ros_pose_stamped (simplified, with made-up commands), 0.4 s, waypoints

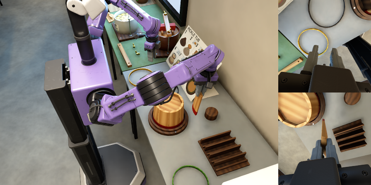R 511 -196 299, -9 1 -100, 98 -16 -9, 12. L 392 177 251, 0 0 -100, -67 -74 0, 30. Base. Camera 101 -835 1084, 13 67 -73, 97 -24 -5
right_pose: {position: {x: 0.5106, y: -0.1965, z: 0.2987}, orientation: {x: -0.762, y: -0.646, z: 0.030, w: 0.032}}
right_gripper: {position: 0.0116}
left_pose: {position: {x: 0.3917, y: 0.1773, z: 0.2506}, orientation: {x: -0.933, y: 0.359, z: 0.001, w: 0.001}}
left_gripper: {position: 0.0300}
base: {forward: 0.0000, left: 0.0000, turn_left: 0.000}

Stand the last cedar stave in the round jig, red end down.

right_pose: {position: {x: 0.4627, y: -0.1154, z: 0.2994}, orientation: {x: -0.921, y: -0.387, z: 0.020, w: 0.042}}
right_gripper: {position: 0.0000}
left_pose: {position: {x: 0.3917, y: 0.1772, z: 0.2509}, orientation: {x: -0.933, y: 0.359, z: 0.000, w: 0.000}}
